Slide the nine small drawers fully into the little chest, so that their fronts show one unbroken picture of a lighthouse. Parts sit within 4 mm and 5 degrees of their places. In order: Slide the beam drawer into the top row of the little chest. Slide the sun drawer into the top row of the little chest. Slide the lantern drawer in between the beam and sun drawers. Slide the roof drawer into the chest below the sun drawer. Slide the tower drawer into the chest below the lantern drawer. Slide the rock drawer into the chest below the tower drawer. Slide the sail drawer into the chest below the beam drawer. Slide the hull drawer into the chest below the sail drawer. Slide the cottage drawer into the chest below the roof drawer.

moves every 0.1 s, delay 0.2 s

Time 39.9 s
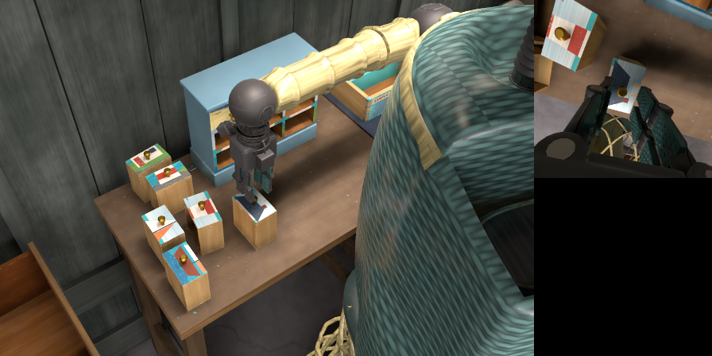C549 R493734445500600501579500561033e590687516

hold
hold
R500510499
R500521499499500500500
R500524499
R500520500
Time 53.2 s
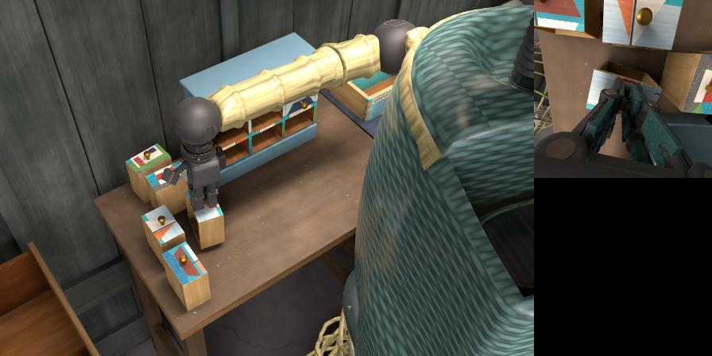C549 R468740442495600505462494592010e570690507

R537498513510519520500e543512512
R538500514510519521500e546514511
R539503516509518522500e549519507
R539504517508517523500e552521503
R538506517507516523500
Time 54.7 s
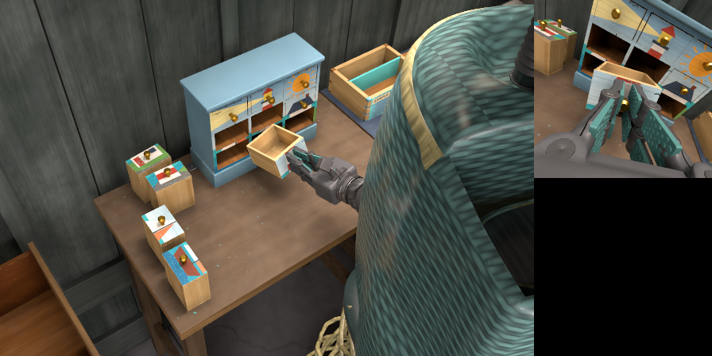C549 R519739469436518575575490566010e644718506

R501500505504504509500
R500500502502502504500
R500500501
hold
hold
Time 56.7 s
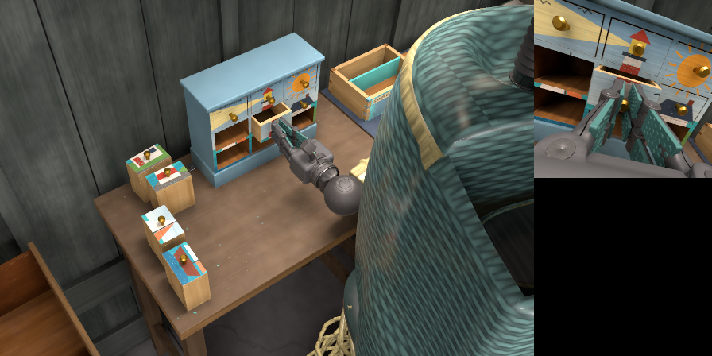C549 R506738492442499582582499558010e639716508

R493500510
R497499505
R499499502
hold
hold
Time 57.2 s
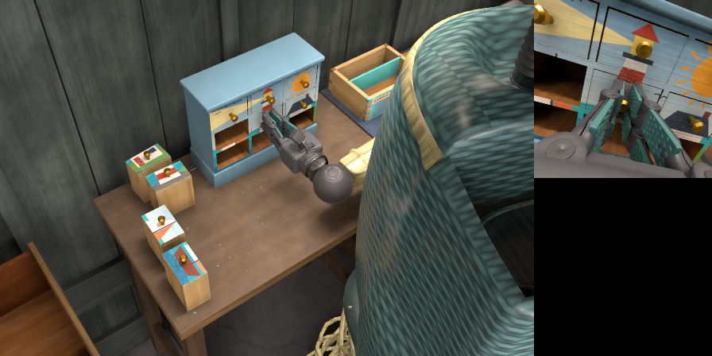C549 R502738497442499582582499558010e637714509

R499499502500500500523
hold
hold
hold
hold
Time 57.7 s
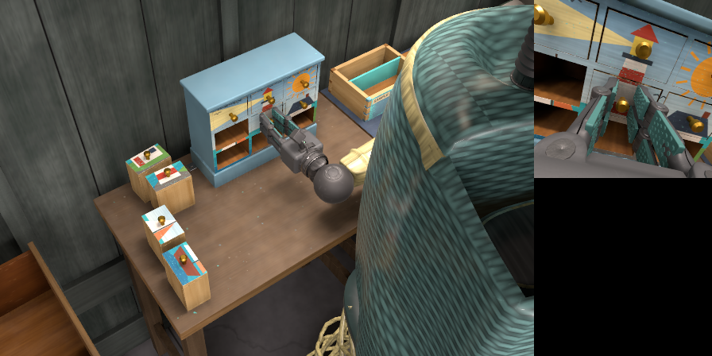C549 R502738497442500581581499558032e638714510

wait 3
R504500495
R507500485499500499500
R500500473491498495500
R489499466482495490500
R477499465476494487500
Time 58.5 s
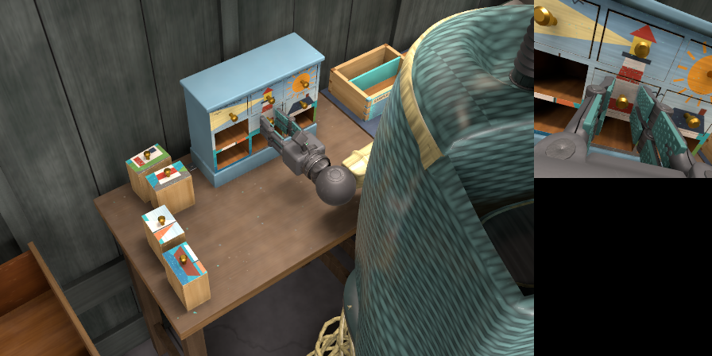C549 R504738493442502581581499558033e637715509

R469499466474494485500
R465499468474495484500
R463498468474496483500
R461498469475498482500
R458497472475499481500
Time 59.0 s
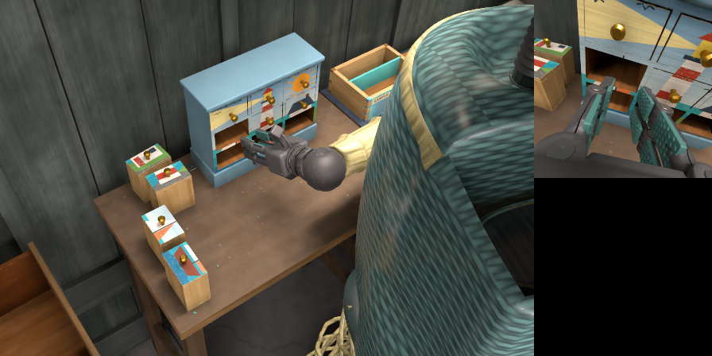C549 R490737474442551563576507564033e618716508

R455497476475500480500
R453496482476501479500e434500478
R451496491476502479500e433485483
R451496498477503479500e435462495
R454495504480503481500e441449501
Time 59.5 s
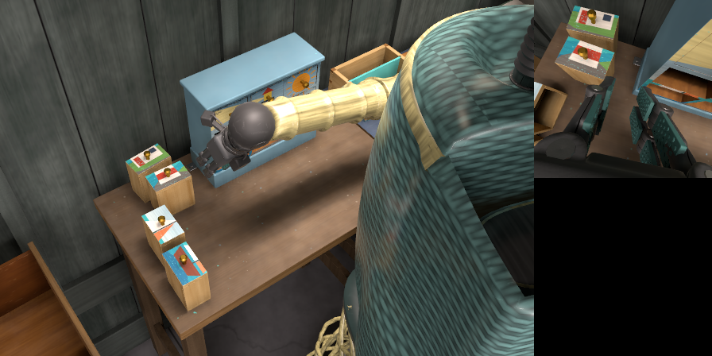C549 R468736463465587534578507562033e590716500

R460495507484503484500e451450500
R473496506489502489500e466459501
R484497505493501494500e480469503
R493499504497501498500e493484503
hold
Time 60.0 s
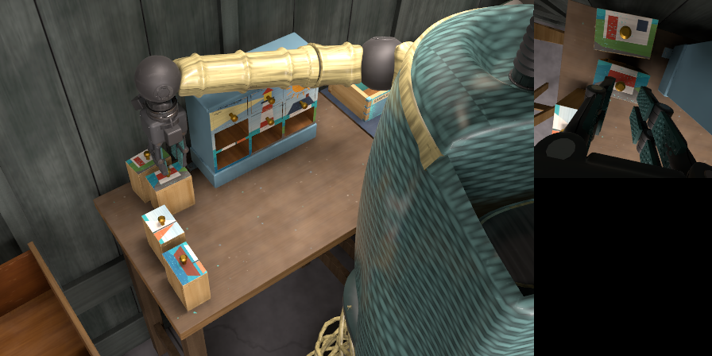C549 R445734463498600503583500556033e560694498

R501501501
hold
hold
hold
R500511500
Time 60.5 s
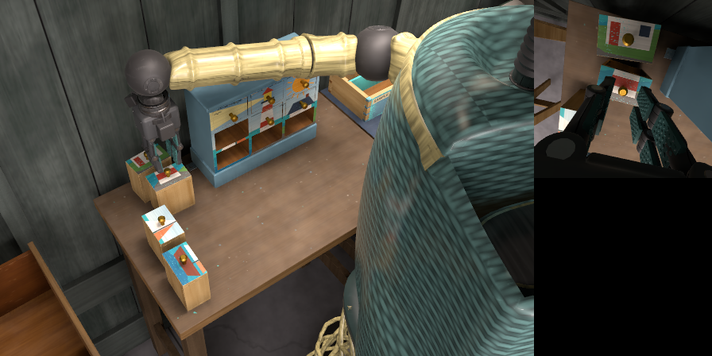C549 R444734465500600500583500556033e558689499

R500522500500499500500
R500525500
R500520500
R501515500
R500509500
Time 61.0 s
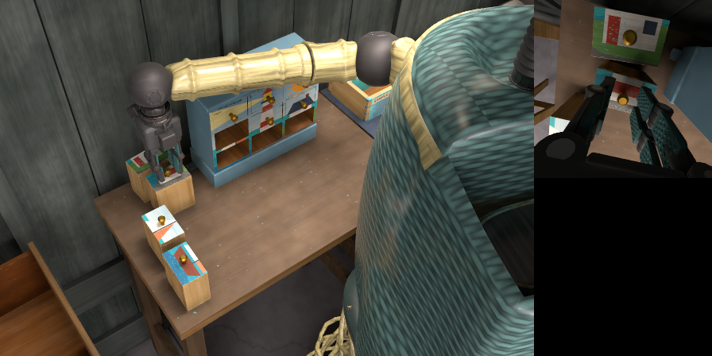C549 R444743465500600500583500556033e559693498

R500504500
hold
R500501499500500500468
hold
hold
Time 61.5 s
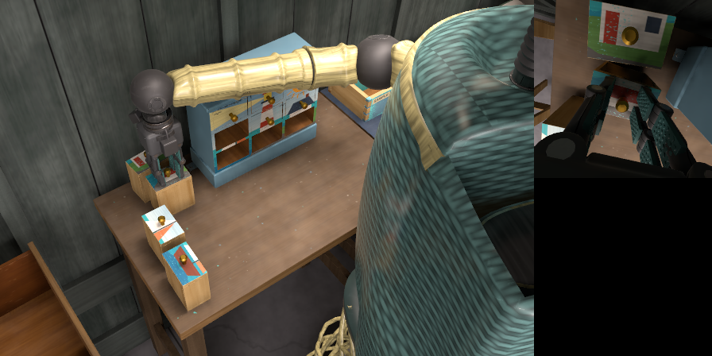C549 R444745465500600500583500556031e559694498

hold
hold
hold
R502492499
R507485495502500501500
R523483486505501505500
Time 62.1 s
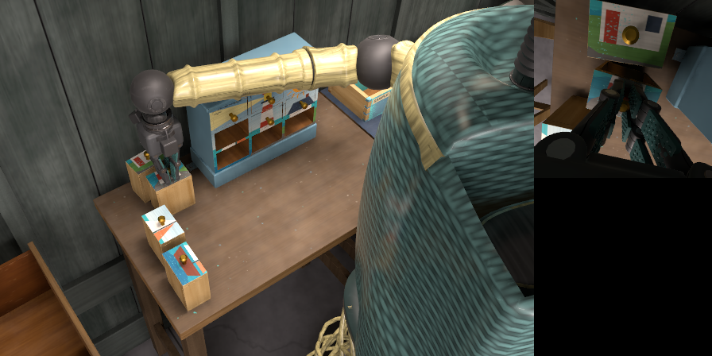C549 R444745465500600500583500556010e560694498

R541486477508501509500e534507518
R554490476512501511500e543509521
R559495479514500513500e545507521
R559500485516499514500e547504521
R559504492518499515500
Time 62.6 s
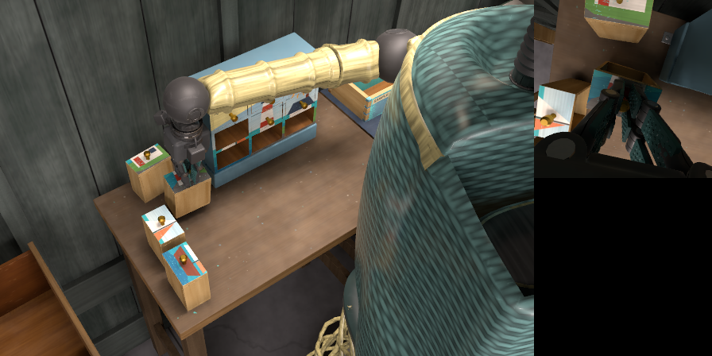C549 R463738455485598516583504555010e578696508

R558508500520499516500
R554510507521499516500
R548513513522499516500
R543515517524500516500
R539516519525501515500
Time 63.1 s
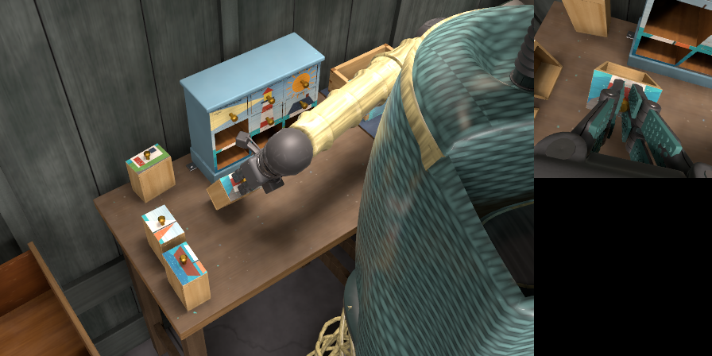C549 R491741454459580544580508559010e597695516

R535516519525502515500
R531516520526503515500
R527516520526503515500
R521514520524503514500e515521492
R516511518521503512500e526531488
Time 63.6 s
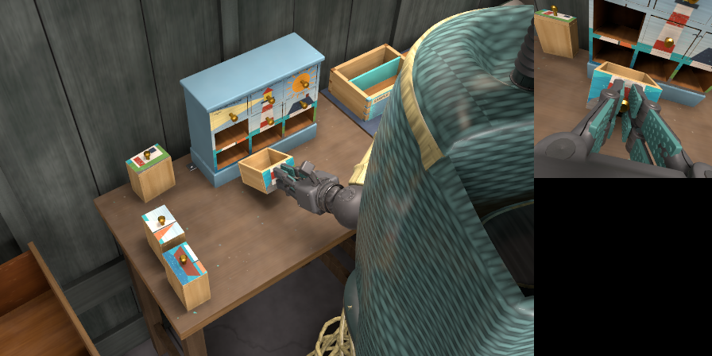C549 R513750465441532574579504561010e611696518

R511507514515502508500e525525490
R506504509509501505500e515514494
Re507506497
R500501501502500501500
R500500500
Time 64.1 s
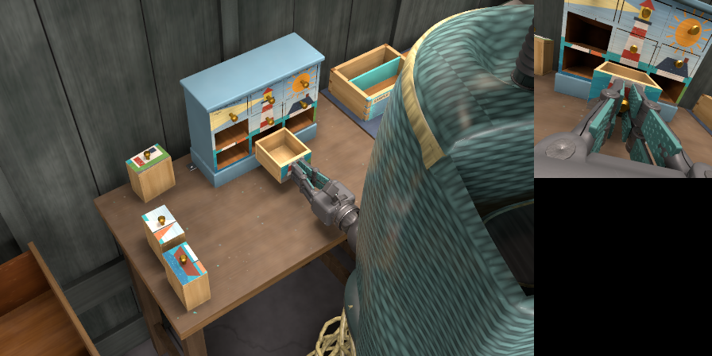C549 R520754472441500581581500559010e620706514

hold
hold
hold
R499499500
R499499500
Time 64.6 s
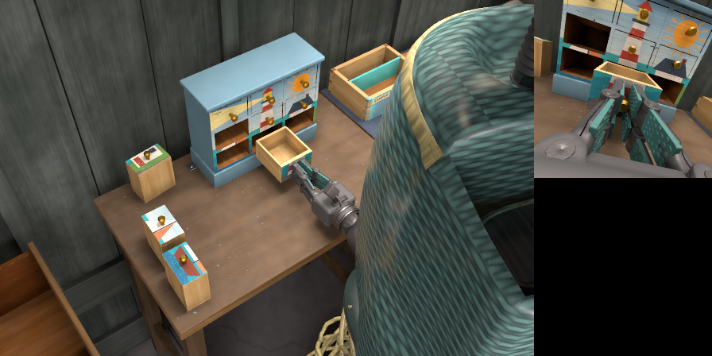C549 R520754472441499581581500559010e620706514

R499500500
hold
hold
hold
R498499502500501500500e505505498
R497499504499501499500e510508496
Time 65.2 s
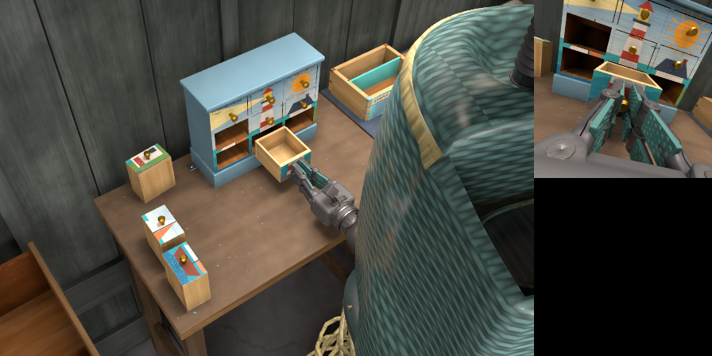C549 R519754473441499581581500559010e620706514

R497499505e511506497
R496499507500500500500e511506497
R494500508e511506497
R493500509e510506496
R492500511e512507496
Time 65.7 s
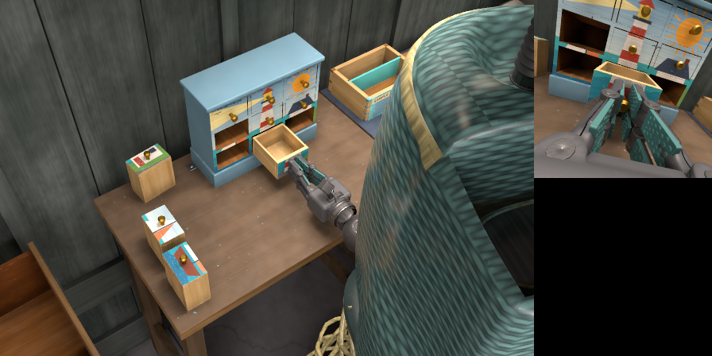C549 R517754476442500582582500558010e626710512

R491500513e509504498
R490500515
R488500517
R485500521
R482499525
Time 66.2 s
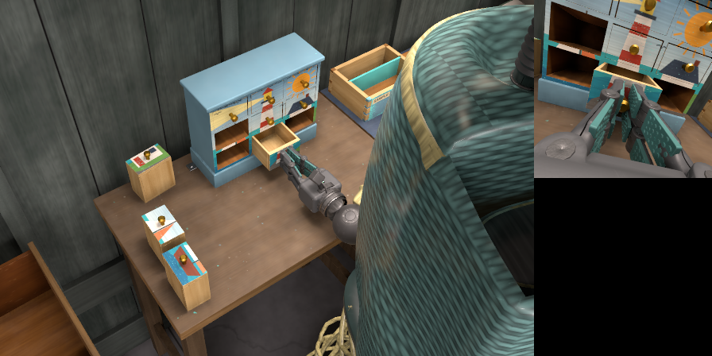C549 R512754483442500581581500558010e629711512

R482499526
R483500523
R487500517
R493499511
R497500505
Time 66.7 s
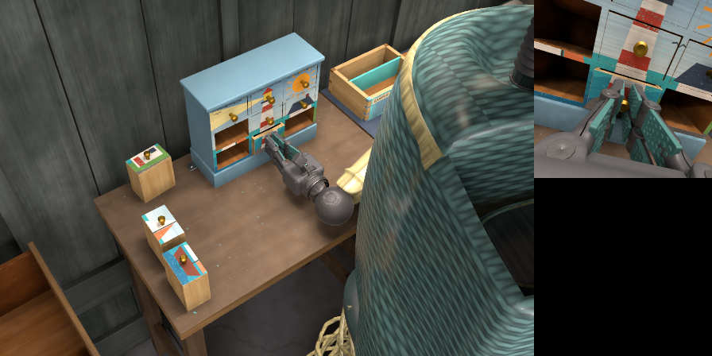C549 R503754496442500582582500558010e626707514

hold
hold
R499500501500500500524
hold
hold
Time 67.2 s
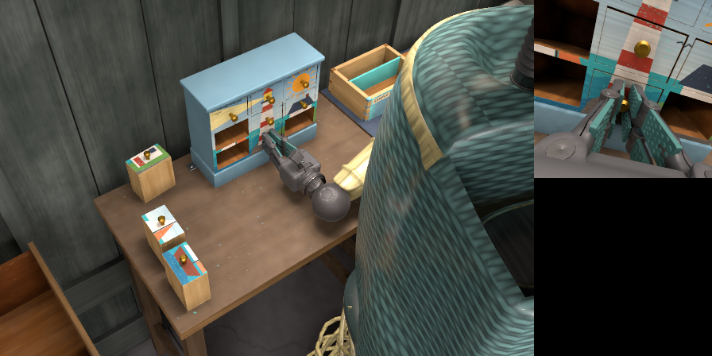C549 R502754497442500581581500558010e626706514

hold
hold
hold
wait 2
R505500495
R510499486498500500500
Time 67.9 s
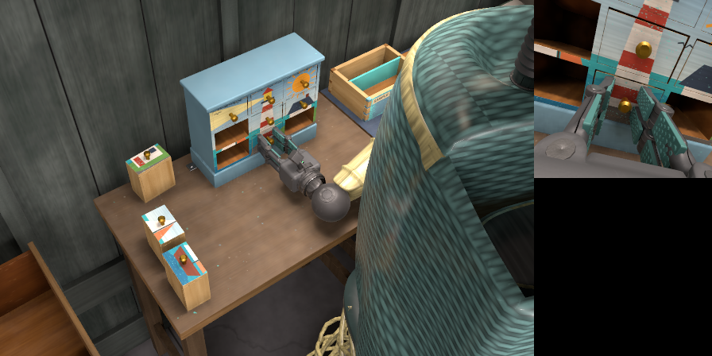C549 R502754496442500581581500558033e625706514

R506496478489497500500
R498492473478494501500
R490490475471495501500
R484489479468497500500
R480487481467499500500
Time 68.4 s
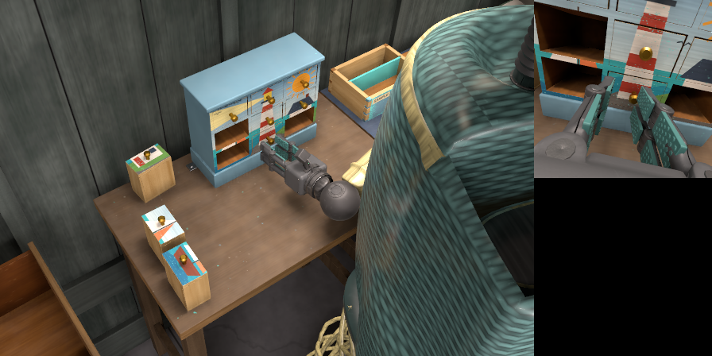C549 R503752486437522575578517560034e630707514

R478486481467502499500
R477486481468507497500
R475486481470510495500e469508494
R473486479471513494500e459511490
R472485477472516492500
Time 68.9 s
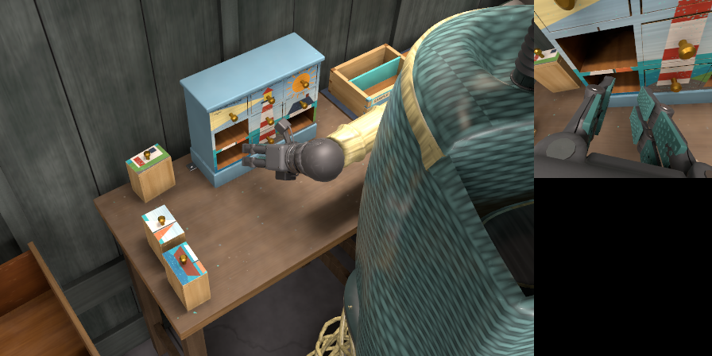C549 R491744476444563554583544534034e622709512

R471485474474519491500
R470485472477521491500
R468487469479522491500e436510473
R467488466480524492500e437490483
R466489464481525494500e441478490
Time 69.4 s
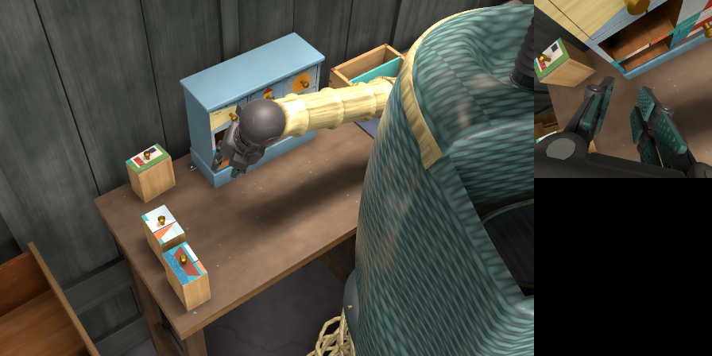C549 R475736461472591531592535481034e592717500

R466491463481525495500e448486483
R465494462481525497500e457497476
R463496462481525500500e464503473
R465499466482522502500e473512471
R469501471484518503500e481517471
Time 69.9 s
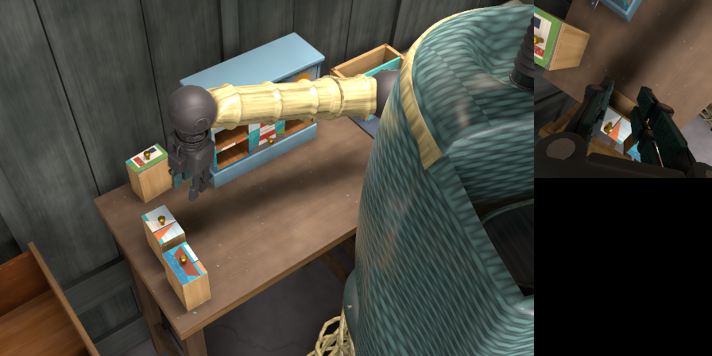C549 R456732441489599505573512433034e565712489

R477503479489512503500e489508484
R485502488493507503500e495498498
R493501496e499496503
hold
R501501500500500501500
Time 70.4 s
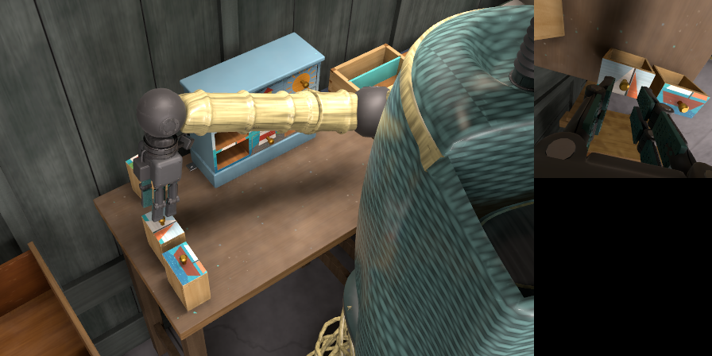C549 R444733431485598489557499418034e558715482

R501500500
R500502500
R500511500
R501520500
R501523500
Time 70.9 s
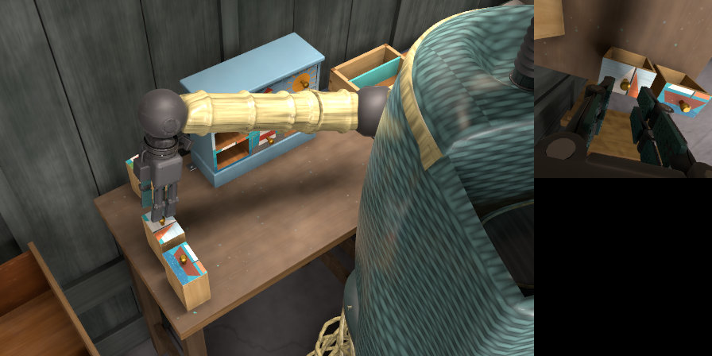C549 R445734431484598489557500418034e558715482

R501520499
R501515499
R500509500
R500504500
hold
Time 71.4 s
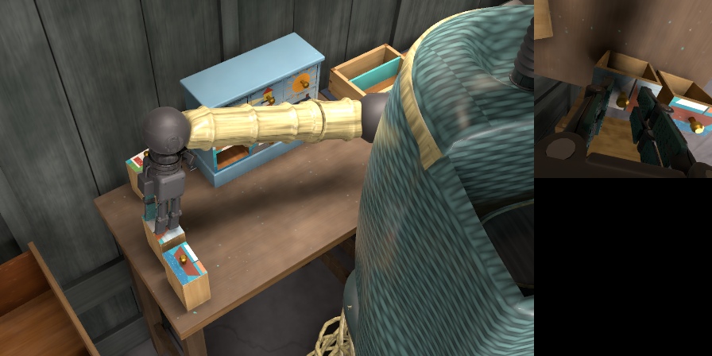C549 R445744431484598489557500418034e561719481

R500502500500499500467
hold
hold
R500501501
hold
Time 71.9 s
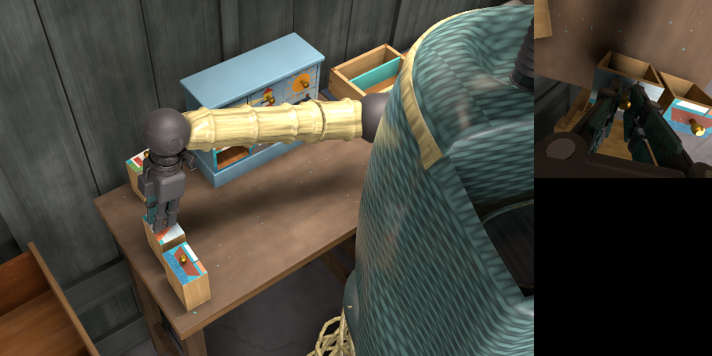C549 R445744431485598489558500419011e561719481

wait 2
R504494503
R509486507501498501500
R516483512506490504500
R521484516511481506500
R524488517514476508500
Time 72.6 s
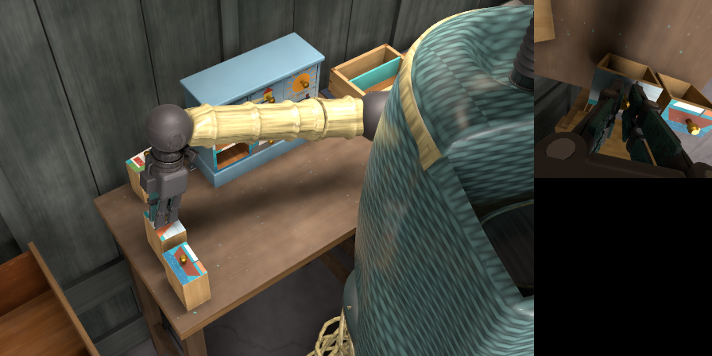C549 R448741433483598490560502420010e564717486

R525492517516476509500
R526496516517476509500
R527498514518477509500
R529500513519478510500
R531502513519479511500
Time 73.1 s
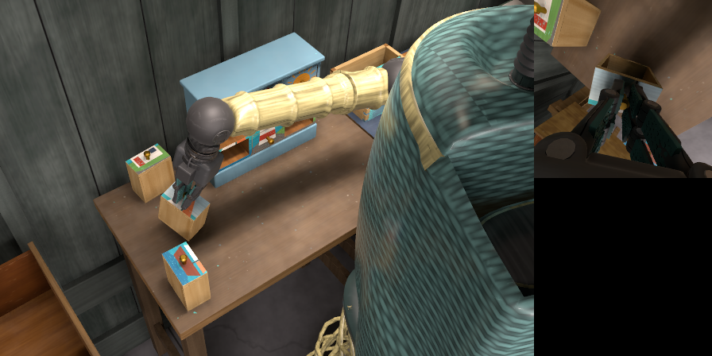C549 R461736442468594509585533458010e580705503

R533504512520481511500
R534505510522483512500
R534507508523485512500
R534508507524487511500
R532508507526489509500
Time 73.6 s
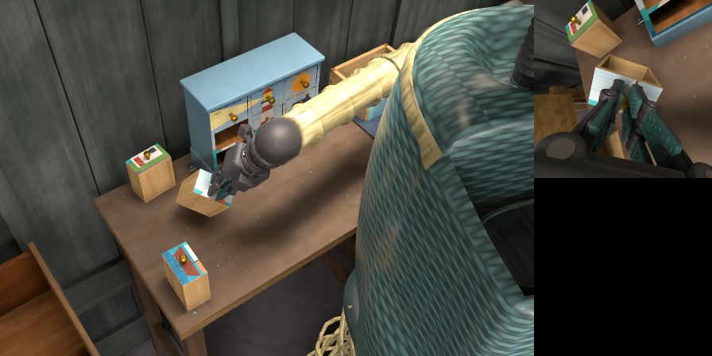C549 R479738448442577527581558508010e602697516

R530508506528491507500
R526506506529495505500
R521505505530498503500
R516503505531501500500
R512500507531504497500
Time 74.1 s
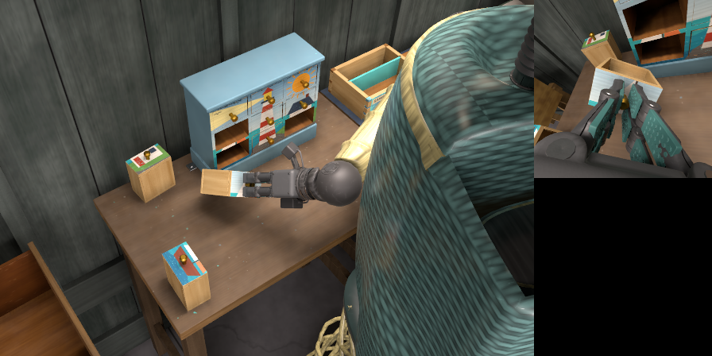C549 R495742452426548548568553551010e607693519

R507496508530507494500
R503494508528509493500
R501492506524510493500e472510487
R499491505519509493500e487519487
R499493504513507495500e502524489
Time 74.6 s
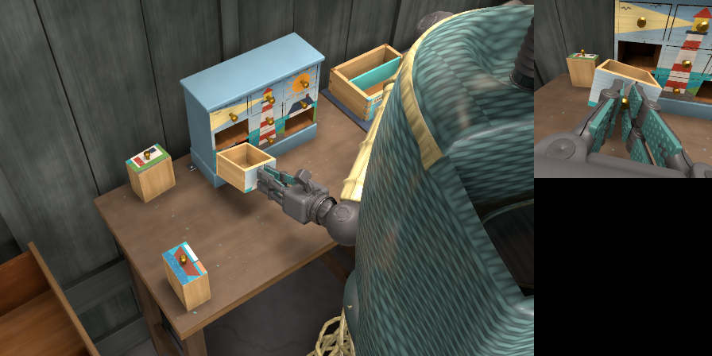C549 R500741455433522571574518564010e593692516

R498495503508505498500e511526491
R499497502504502499500e510518494
hold
hold
hold
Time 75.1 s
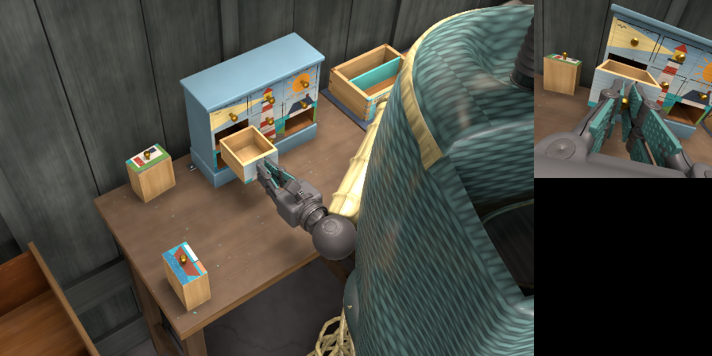C549 R500738457442510581581498558010e594703511

hold
hold
R501500500
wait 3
R499500501503499503500e506507497
R498500502506498505500e513513496
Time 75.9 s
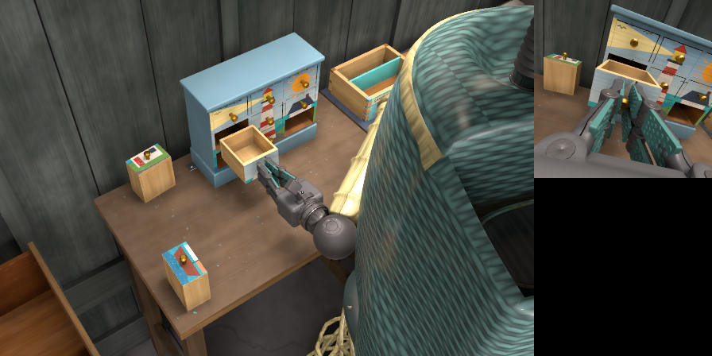C549 R500738457442511581581499558010e594703511

R498500502504498504500e514513497
R498500502e512511497
R498500503e512510497
R498499503e511509497
R498500503e510509497
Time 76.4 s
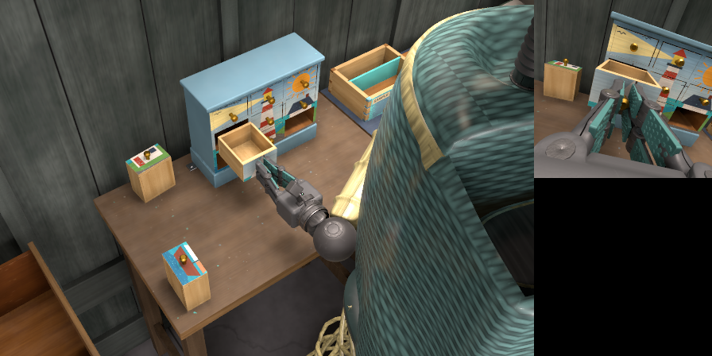C549 R499738458440504580580500560010e601709509

R497500504e510509497
R495499507e511508497
R494499509e511508497
R493500510e514511496
R491500513e516513494
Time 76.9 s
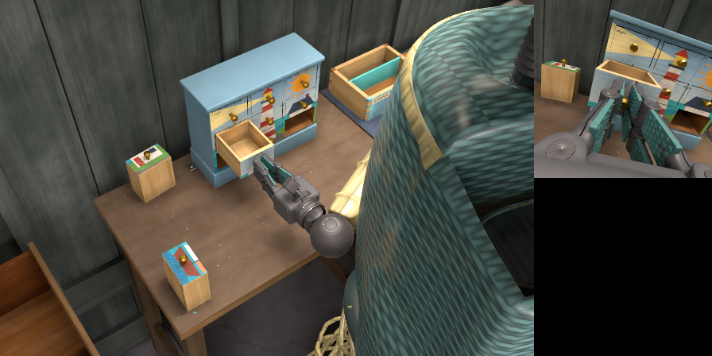C549 R497738461440504580580500560010e606714507

R490500515e511506497
R488500517
R485500521
R482500525
R482500526
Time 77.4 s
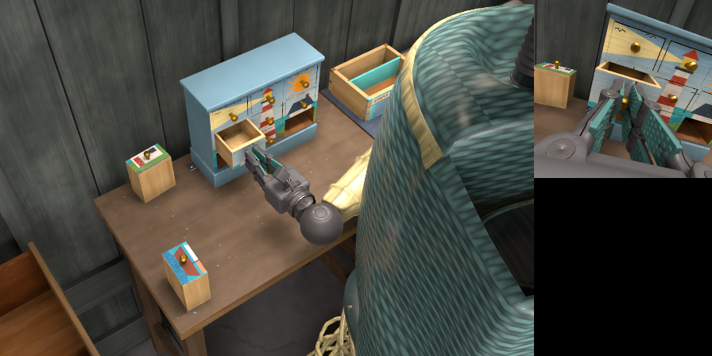C549 R492738469440504580580500560010e610716507

R483499524
R488499517
R493499510
R497500504
hold
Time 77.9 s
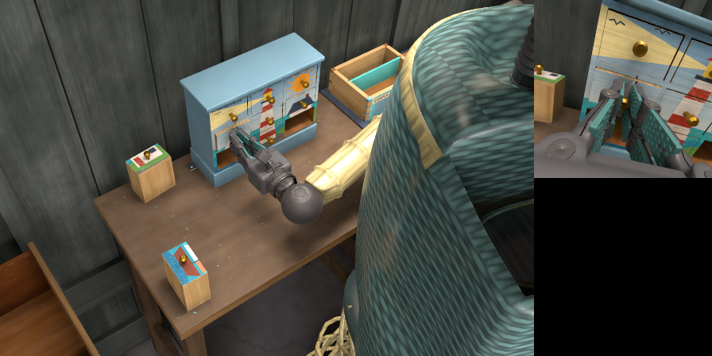C549 R483738481440504580580500560010e609712509

hold
R499500501500500500523
hold
hold
hold
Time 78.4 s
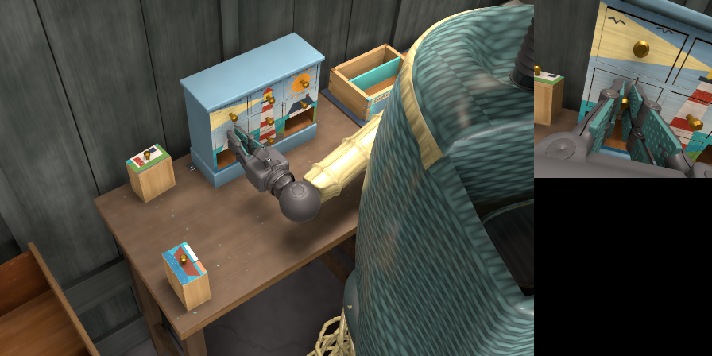C549 R483738482440503580580500560024e609712509

hold
hold
Re496495503
Re489484508
Re484477510
Re482475510
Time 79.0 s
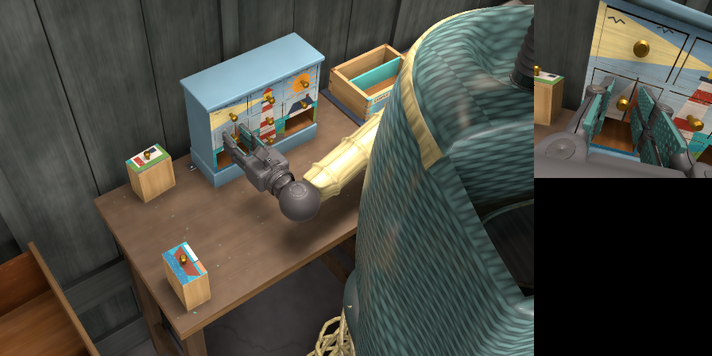C549 R483738482440503580580500560033e607709511

Re481475509
Re481475508
Re481475507
R503499495e486483504
R508499487e493496500
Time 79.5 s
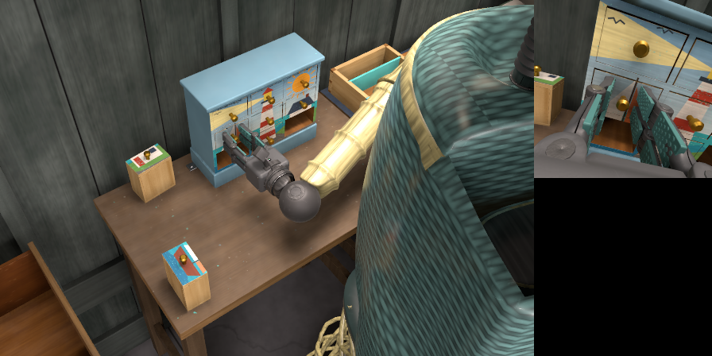C549 R483738482440503580580500560033e597695516

R507500477494497497500
R500500468485491494500
R491500464478488491500
R485500463474487489500e502490504
R482499461472488487500e493483505
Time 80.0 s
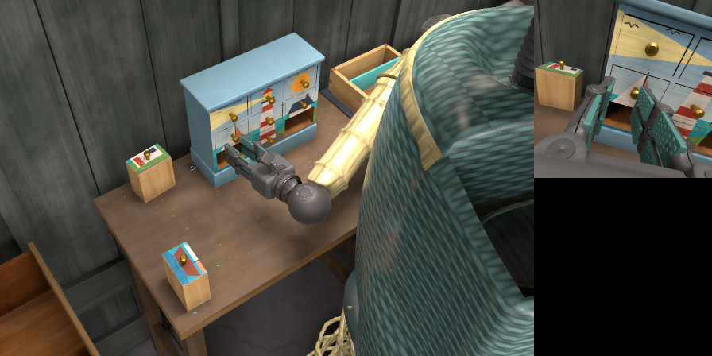C549 R483738469433523571573506568033e598694516

R481498460472490486500e488487502
R480497457473492484500
R480496454473494483500
R480496451475497481500
R480495448476498479500
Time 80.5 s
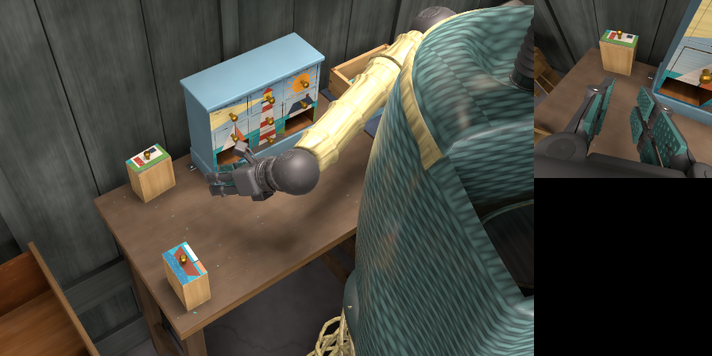C549 R474737446437569536566523571033e589690515

R479494446477500478500
R479494446478502477500
R480494448481503478500
R482494453485504480500
R486496464489504485500
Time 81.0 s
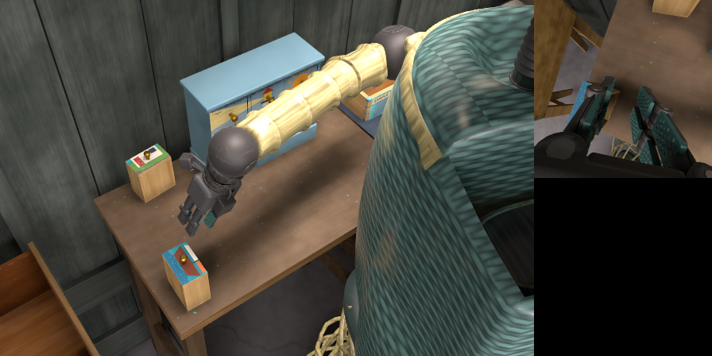C549 R463735418472596503577521561033e564694501

R491497476493502490500
R496499488496501495500
hold
hold
R500501500
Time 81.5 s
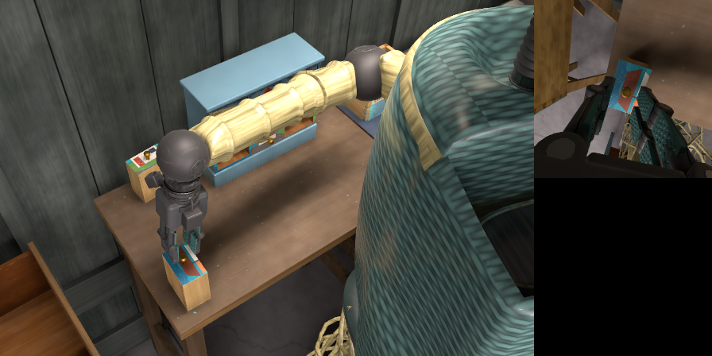C549 R459733407489599492582514556033e553697491

R500510500
R500519500
R500522500
R500519499
R500514500
